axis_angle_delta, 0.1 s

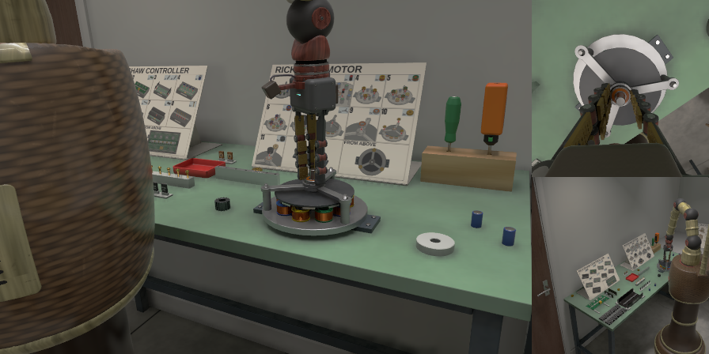R 160 -472 97, 0 0 -100, -97 -26 0, 35. Base. Camera -624 -291 361, 94 -10 -32, -13 -99 -5

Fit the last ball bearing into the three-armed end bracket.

position: 0.0 0.1 -0.2; gripper: 4.8
base: 0.0 0.0 0.0
